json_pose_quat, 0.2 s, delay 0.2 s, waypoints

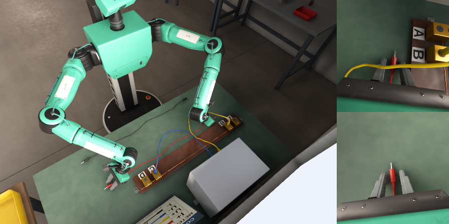R 670 -425 16, 3 -64 -76, -100 -4 0, 31. L 657 251 16, 1 64 -77, 100 0 1, 31. Base. Camera 1062 -358 1088, -46 32 -83, 56 83 1
{"right": {"position": [0.670, -0.425, 0.016], "rotation": [0.237, 0.678, -0.651, 0.247], "gripper": 0.031}, "left": {"position": [0.657, 0.251, 0.016], "rotation": [0.239, -0.665, -0.664, -0.244], "gripper": 0.031}, "base": [0.000, 0.000, 0.000]}

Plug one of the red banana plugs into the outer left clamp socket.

{"right": {"position": [0.669, -0.425, 0.014], "rotation": [0.237, 0.678, -0.651, 0.246], "gripper": 0.001}, "left": {"position": [0.657, 0.250, 0.014], "rotation": [0.236, -0.668, -0.662, -0.244], "gripper": 0.000}}
